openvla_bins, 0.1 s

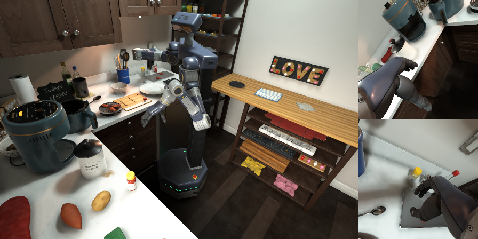R -316 -547 1973, -14 83 54, -44 -54 71, 34, tips 15 22 124, 24 71 126, 6 71 126, -10 40 66, -22 39 59. L -141 13 1050, -5 83 56, 97 -10 23, 96, tips 15 12 123, 21 -106 124, 4 -106 125, -13 -107 122, -28 -104 102. Base. Camera 818, 5 -83 -56

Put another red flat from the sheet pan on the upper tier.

135 121 140 127 145 141 91 128 128 128 128 128 128 128 128 128 128 128 128 128 128 128 128 128 128 128 128 128 255 128 128 128 128 128 128 128 128 128 128 128 128 128 128 128 128 128 128
